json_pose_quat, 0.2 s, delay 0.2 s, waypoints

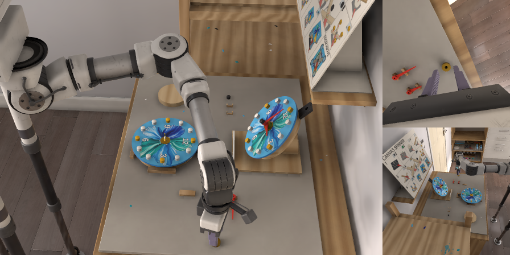R 702 -255 54, 1 -1 -100, -32 -95 0, 36. Base. Camera 659 -942 1089, -1 72 -70, 100 1 -1
{"arm": {"position": [0.702, -0.255, 0.054], "rotation": [0.002, 0.986, -0.164, 0.005], "gripper": 0.036}, "base": [0.000, 0.000, 0.000]}

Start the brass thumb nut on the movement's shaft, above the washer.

{"arm": {"position": [0.701, -0.254, 0.034]}}
